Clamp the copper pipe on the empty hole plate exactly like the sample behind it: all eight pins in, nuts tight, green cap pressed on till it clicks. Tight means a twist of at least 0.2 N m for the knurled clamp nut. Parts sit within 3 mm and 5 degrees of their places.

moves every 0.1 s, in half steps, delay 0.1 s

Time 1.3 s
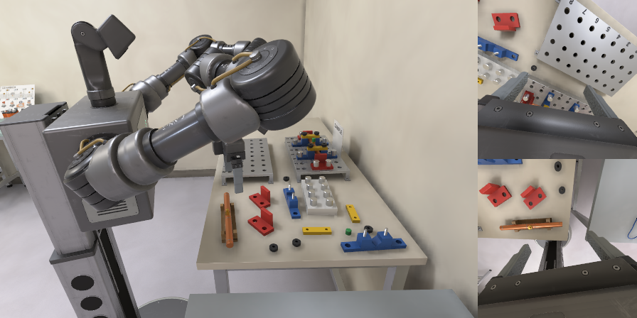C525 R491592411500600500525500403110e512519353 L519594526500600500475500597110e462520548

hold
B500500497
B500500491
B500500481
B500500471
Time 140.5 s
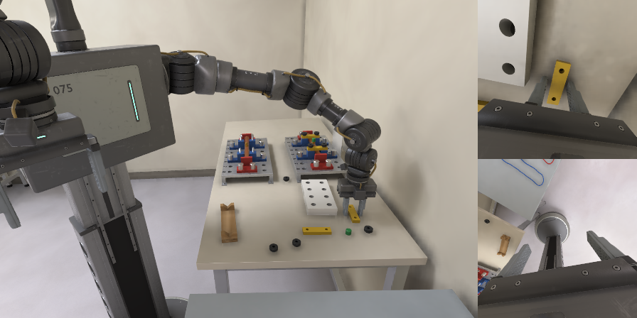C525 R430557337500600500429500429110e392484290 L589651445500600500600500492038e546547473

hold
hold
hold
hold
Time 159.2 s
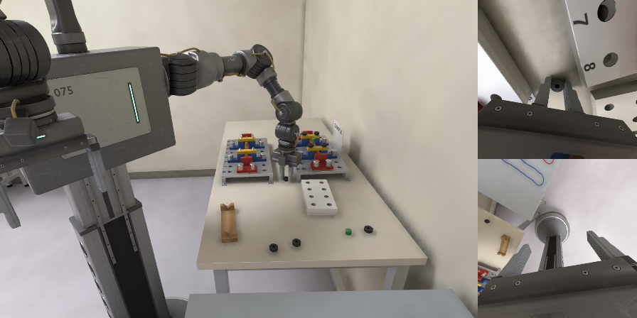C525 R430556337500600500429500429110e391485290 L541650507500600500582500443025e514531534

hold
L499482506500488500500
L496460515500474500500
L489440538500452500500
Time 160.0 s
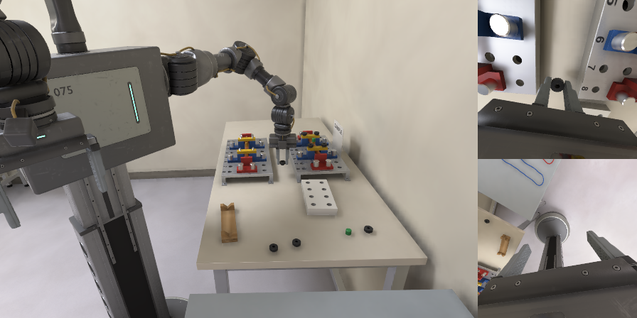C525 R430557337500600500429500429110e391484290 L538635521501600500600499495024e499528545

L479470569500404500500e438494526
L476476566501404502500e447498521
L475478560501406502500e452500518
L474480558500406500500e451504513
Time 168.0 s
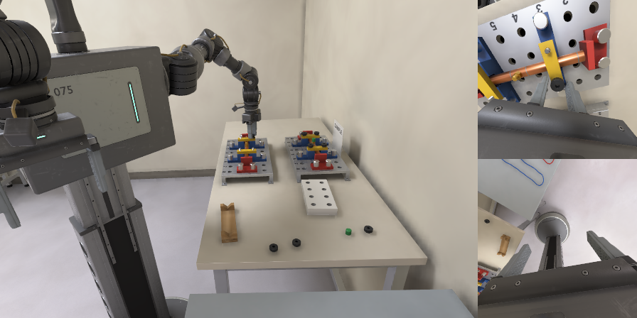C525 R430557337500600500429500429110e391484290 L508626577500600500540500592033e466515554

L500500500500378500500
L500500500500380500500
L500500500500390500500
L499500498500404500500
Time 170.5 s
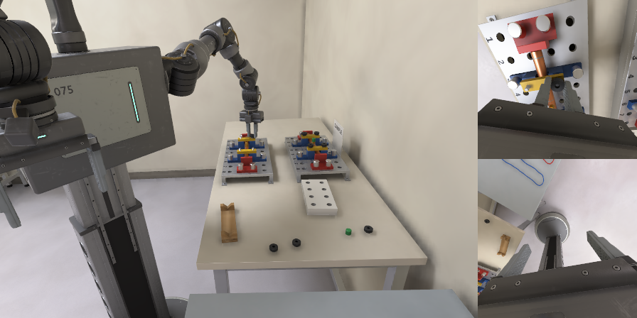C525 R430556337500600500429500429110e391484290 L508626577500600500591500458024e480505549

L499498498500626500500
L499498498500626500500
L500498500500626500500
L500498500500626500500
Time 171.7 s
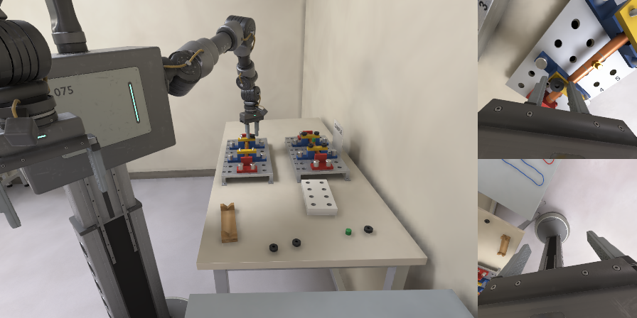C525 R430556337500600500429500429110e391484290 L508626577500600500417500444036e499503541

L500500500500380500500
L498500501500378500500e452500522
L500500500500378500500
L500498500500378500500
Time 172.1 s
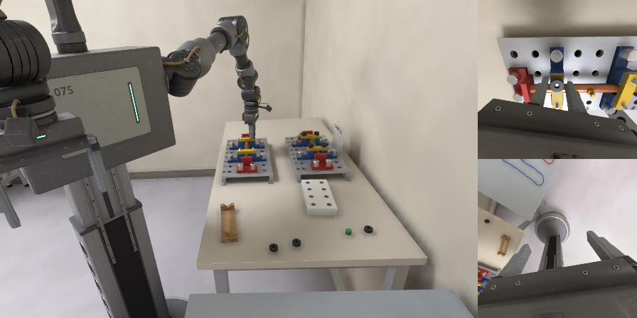C525 R430556337500600500429500429110e391485290 L508626577500600500485500401033e491502545

L500498500500376500500
L500500500500378500500
L500500500500380500500
L500500500500378500500
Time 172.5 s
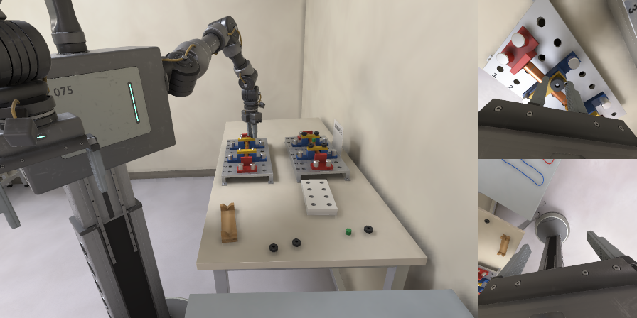C525 R430557337500600500429500429110e391485290 L508626577500600500565500424033e482504548

L500500500500378500500
L500500500501378502500
L500500500501376502500
L499500498500378500500
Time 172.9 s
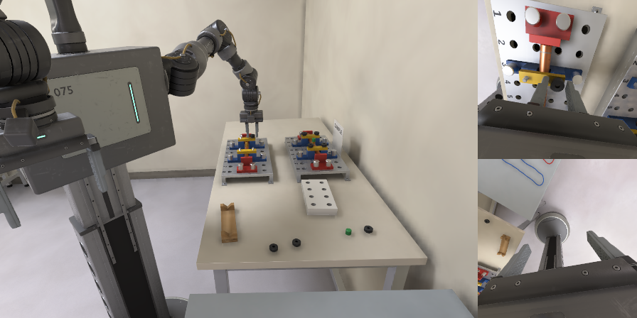C525 R430556337500600500429500429110e391485290 L508626577500600500599500490033e475508552

L500500500500378500500e458532513
L498500501500378500500
L500500500500376500500
L500500500500378500500
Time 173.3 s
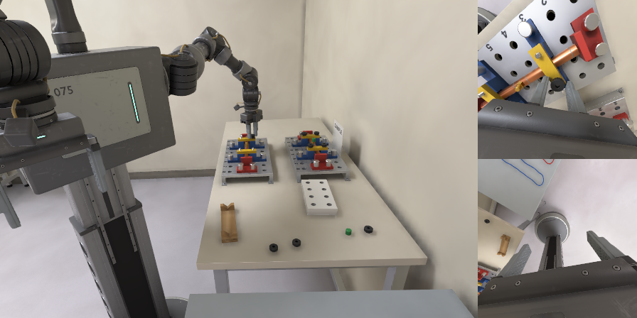C525 R430556337500600500429500429110e391484290 L508626577500600500564500577033e467514554

L502500499500378500500
L500500500500382500500
L500500500500390500500
L497500499498404501500
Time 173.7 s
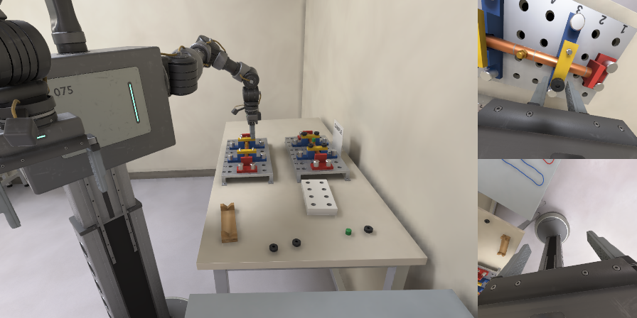C525 R430557337500600500429500429110e391484290 L508626577500600500483500599033e462521556

L499500498500442500500
L502498499500476500500
hold
L500500500
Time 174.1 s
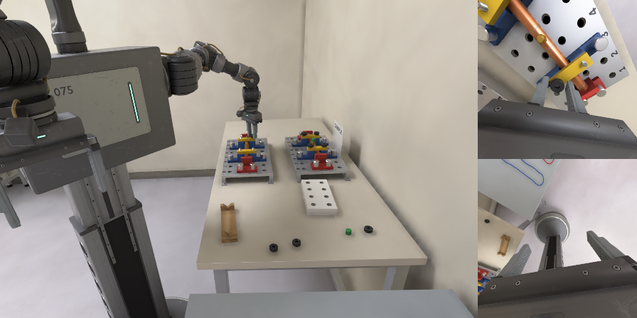C525 R430556337500600500429500429110e391484290 L508626577500600500441500581033e459525556

hold
hold
L500500500500540500466
L500500500500580500500
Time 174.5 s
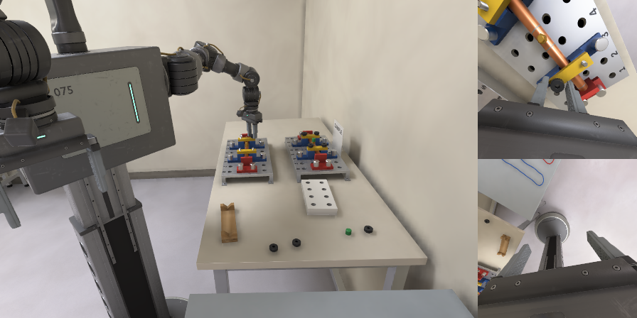C525 R430556337500600500429500429110e391484290 L508626577500600500443500582033e460525556

L500498500500608500500
L500498500500618500500
L500498500500624500500
L499498498500626500500
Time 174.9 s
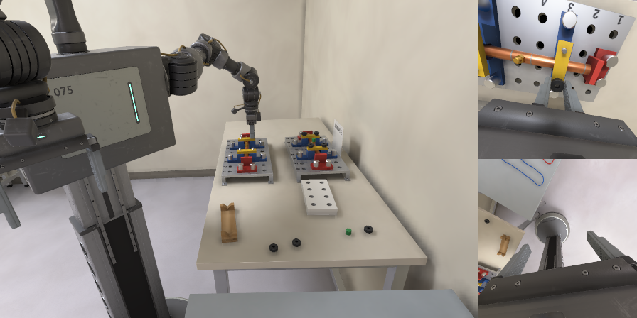C525 R430557337500600500429500429110e391484290 L508626577500600500506500600025e463519555

L499498498500628500500
L499498498500626500500
L499498498500626500500
L499498498500626500500
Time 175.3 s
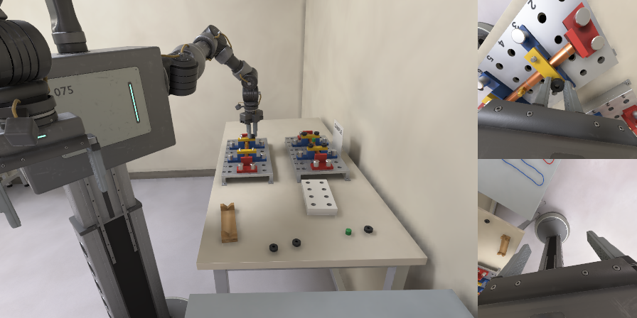C525 R430556337500600500429500429110e391484290 L508626577500600500581500558025e470512553

L499498498500626500500e533476488
L499498498500628500500
L499498498500626500500
L499498498500626500500
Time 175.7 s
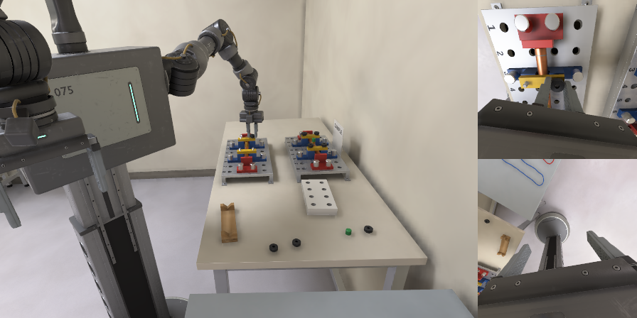C525 R430557337500600500429500429110e391484290 L508626577500600500596500473025e477507551

L499498498500628500500
L499498498500626500500
L499498498500626500500
L499498498500626500500e538496485
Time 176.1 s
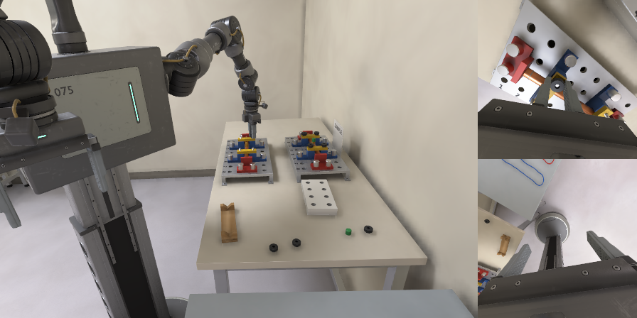C525 R430556337500600500429500429110e391484290 L508626577500600500528500404025e486503547

L499498498500626500500
L499498498500624500500
L499498498500610500500
L499498498500582500515
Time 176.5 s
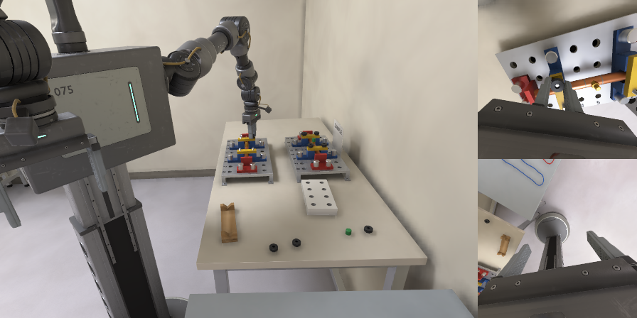C525 R430556337500600500429500429110e391484290 L508626577500600500444500417025e494502543

L500498500500520500509
L500498500500456500500
L500498500500408500500
L498500501500386500500e454498521
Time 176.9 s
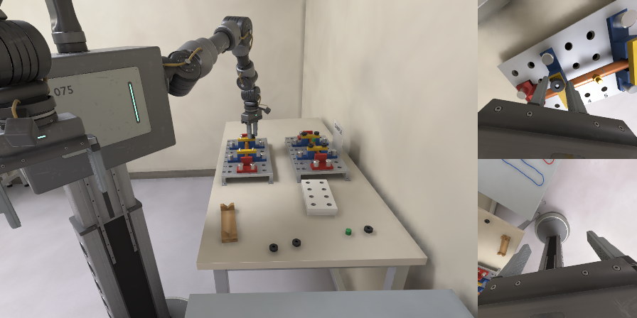C525 R430557337500600500429500429110e391484290 L508626577500600500436500423034e497503542

L498500501500376500500
L500500500500374500500
L500500500500376500500
L500500500500376500500
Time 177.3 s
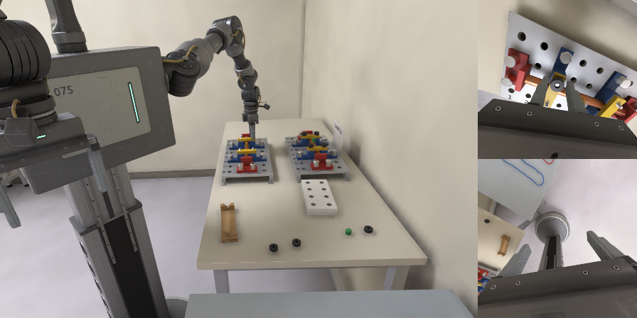C525 R430556337500600500429500429110e391484290 L508626577500600500525500403034e488503546

L500500500500374500500
L500498500500376500500
L500498500500378500500
L500500500500376500500
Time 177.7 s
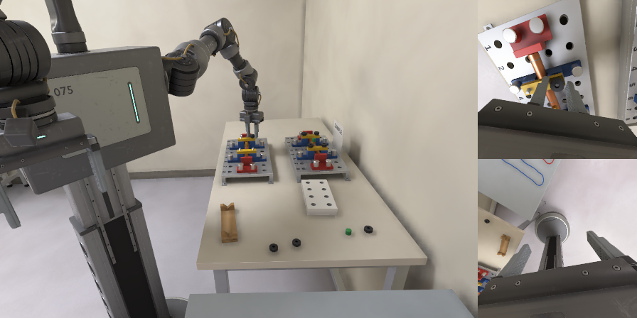C525 R430557337500600500429500429110e391484290 L508626577500600500586500448034e479505550

L499500498501374502500
L499500498500376500500e459530515
L500500500500376500500
L500500500500376500500
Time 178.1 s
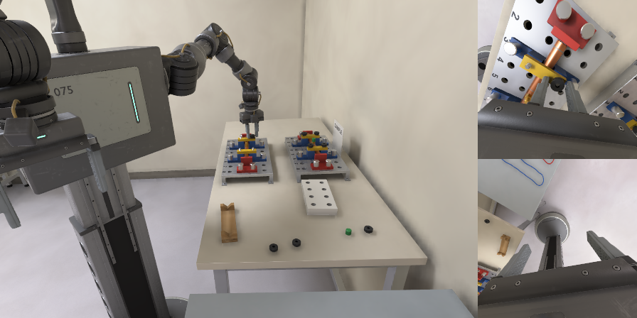C525 R430557337500600500429500429110e391484290 L508626577501600500590499544034e471510553

L500500500500378500500
L500500500500376500500
L500500500498376501500
L500500500498376501500
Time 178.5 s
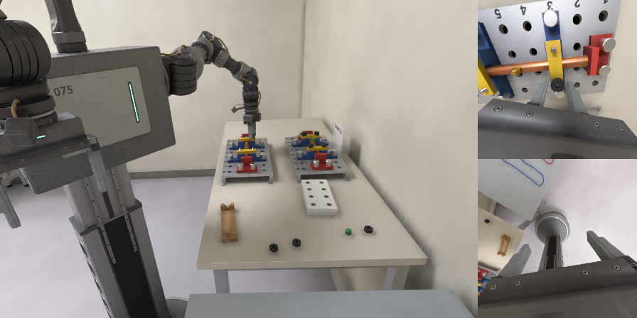C525 R430557337500600500429500429110e391484290 L508626577500600500524500597034e465517555

L500500500500378500500
L500500500500376500500
L500500500500374500500
L499500498500376500500
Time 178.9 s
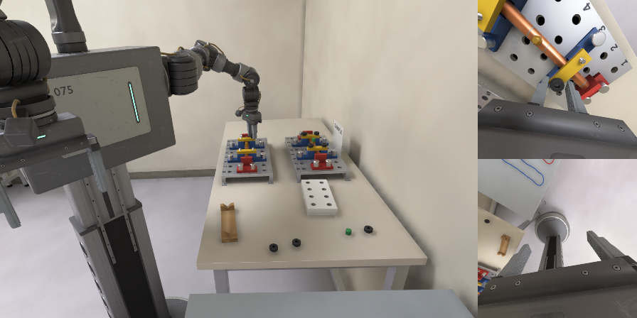C525 R430556337500600500429500429110e391484290 L508626577500600500440500580034e460525556

L499500498500386500500
L500500500500404500500
L500500500500440500500
hold
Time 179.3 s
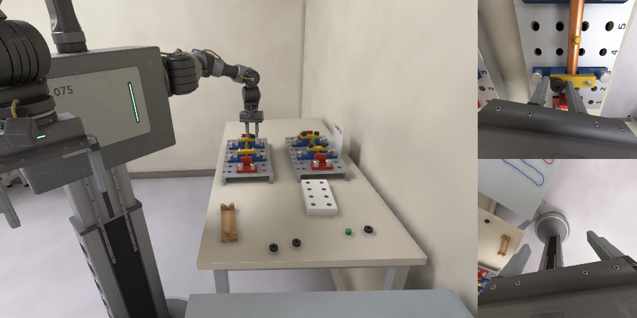C525 R430556337500600500429500429110e391484290 L508626577500600500403500524034e457532556

hold
L502498499500500500500
hold
L500500500
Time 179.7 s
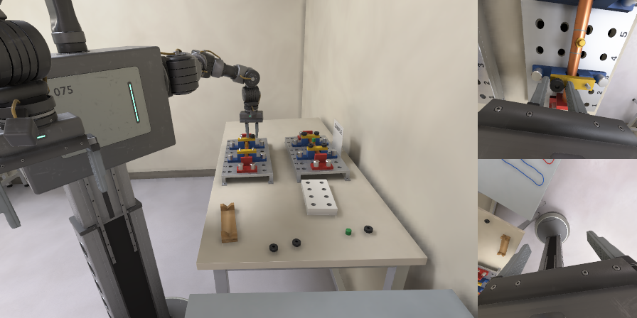C525 R430557337500600500429500429110e391484290 L508626577500600500401500514034e457532556

L500500500500520500484
L500500500500556500500
L500500500500590500500
L500500500500610500500
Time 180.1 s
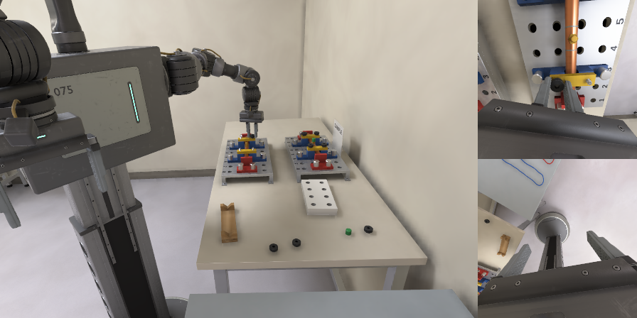C525 R430556337500600500429500429110e391484290 L508626577500600500408500538025e457531556

L500500500500618500500
L500500500500620500492
L500500500500620500500
L500500500500620500500
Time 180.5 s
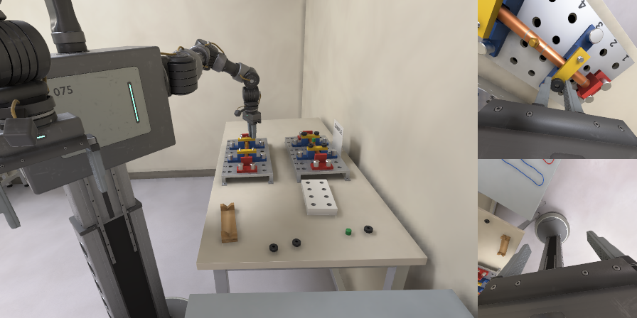C525 R430557337500600500429500429110e391484290 L508626577500600500457500590025e461524556

L500500500500622500500
L500500500500622500500e523470495
L499500498500622500500
L499500498500620500500
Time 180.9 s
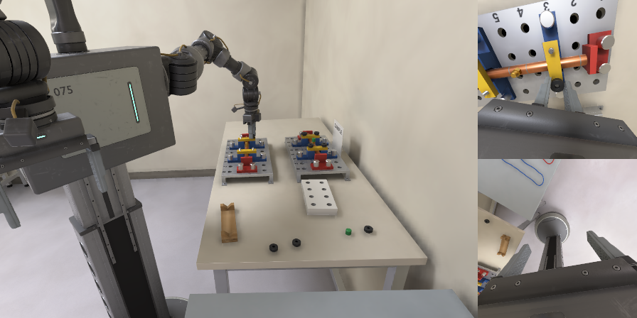C525 R430557337500600500429500429110e391484290 L508626577500600500549500587025e465517555

L499500498500620500500
L501500497500622500500
L501500497500620500500
L499500498500620500500
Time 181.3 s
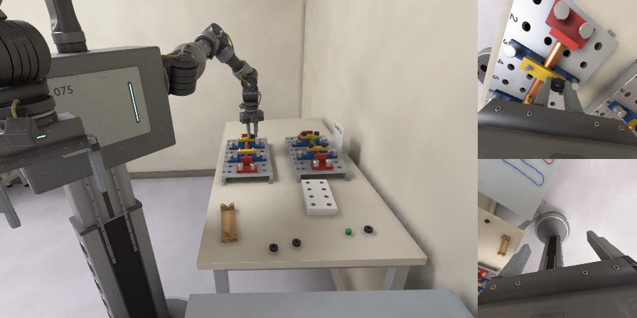C525 R430557337500600500429500429110e391484290 L508626577500600500595500531025e472510553

L499500498500622500500
L499500498500620500500
L499500498500614500500
L499500498500598500500e528490488
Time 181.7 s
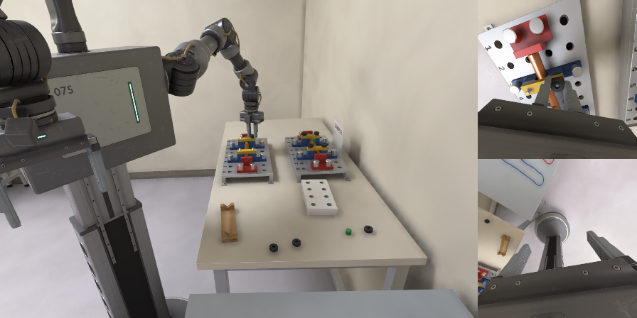C525 R430556337500600500429500429110e391484290 L508627577500600500586500448025e480505550

L499500498500584500500
L499500498500578500500
L499500498500578500500
L499500498500578500500
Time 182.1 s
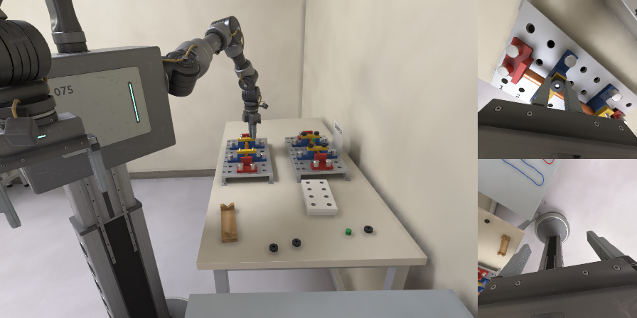C525 R430556337500600500429500429110e391484290 L508627577500600500531500405025e486504547

L499500498500578500500
L499500498500580500500
L497500499500578500500
L497500499500578500500
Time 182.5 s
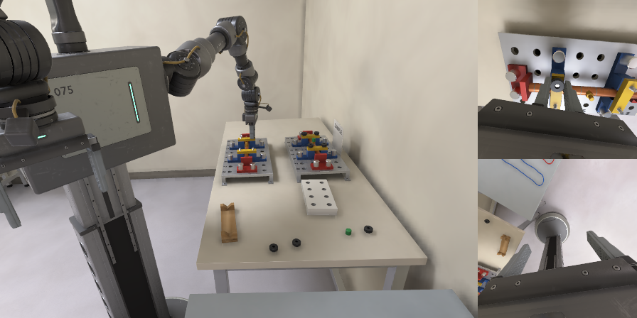C525 R430556337500600500429500429110e391484290 L508627577500600500476500403025e492503544

L497500499500568500500e516500492
L502500499498548501500
L502500499498532501500
L501500497500528500500
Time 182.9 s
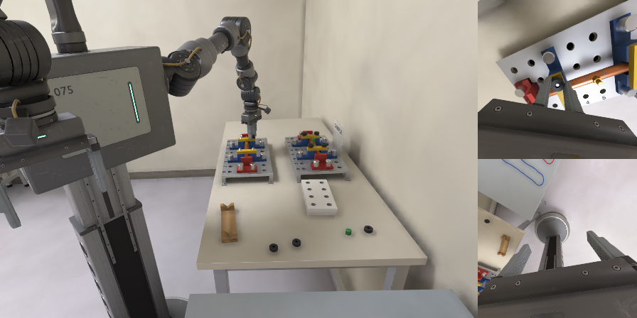C525 R430556337500600500429500429110e391484290 L508627577500600500439500421025e495503543

L499500498500528500500
L500500500500494500500
L500500500500482500504
hold
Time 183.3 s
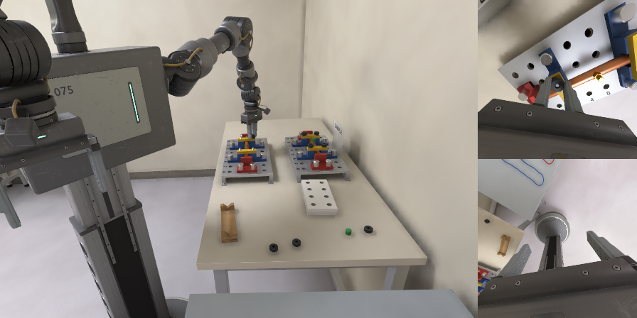C525 R430557337500600500429500429110e391484290 L508627577500600500434500424024e497503542

hold
hold
L500498500500516500500
L500498500500534500500
L499498498500544500500
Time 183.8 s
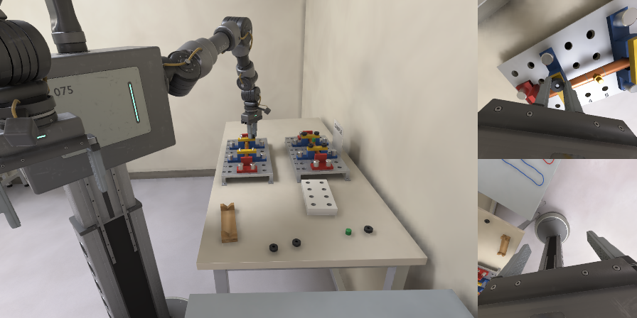C525 R430557337500600500429500429110e391484290 L508627577500600500433500425024e497503542

L499498498500544500500
L499498498500530500500
hold
hold
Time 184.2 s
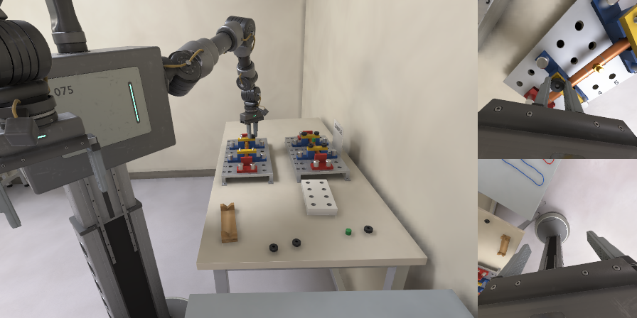C525 R430556337500600500429500429110e391484290 L508627577500600500416500446025e499503541

L498498501500502500515
L498498501500502500509
hold
hold
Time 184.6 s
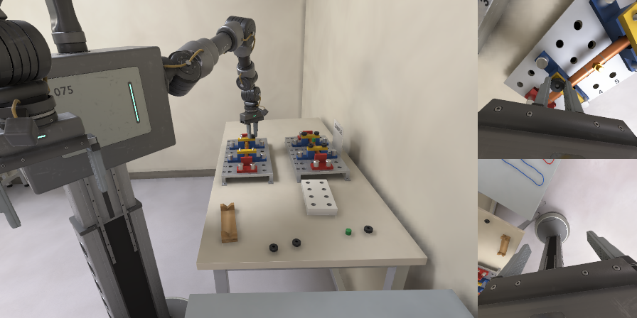C525 R430556337500600500429500429110e391484290 L508627577500600500416500446025e499503541

L500496500
L502482499
L501464494500498500506
L503456472500492500500
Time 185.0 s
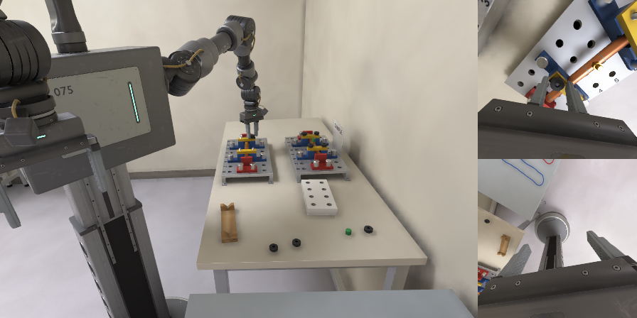C525 R430556337500600500429500429110e391484290 L508625577500600500415500447034e499502540

L507458442500486500500
L514474405498476501500
L520494379498470501500e503458479
L524508362500462500500e505474482
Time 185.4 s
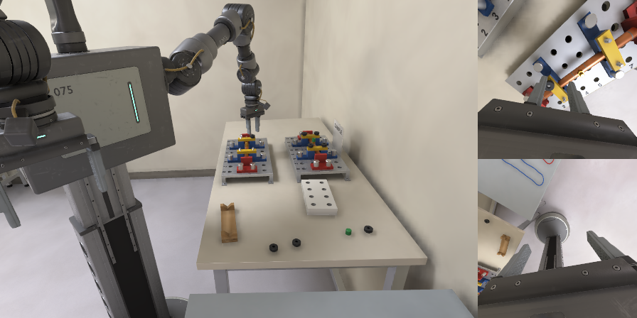C525 R430556337500600500429500429110e391484290 L510617567500600500421500439040e499492536

L524514359500458500500e510488486
L522518359500452500500
L521520361498446501500
L522524359498438501500
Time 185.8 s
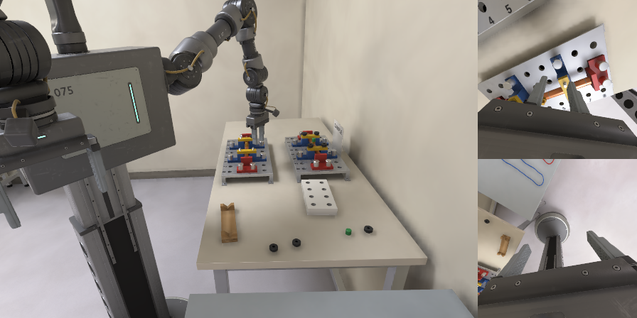C525 R430557337500600500429500429110e391484290 L514619542500600500438500421040e501488533

L523524360500432500500
L523526360500428500500
L522526363500424500500
L523528360500422500500
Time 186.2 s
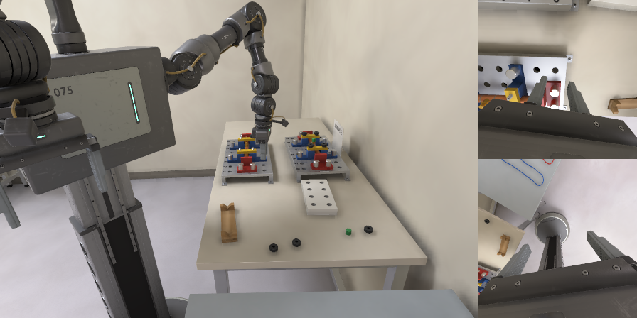C525 R430556337500600500429500429110e391484290 L519625509500600500485500401040e509497531

L522528359500420500500
L523528360500420500500
L522528363502422499500
L523528365502428499500
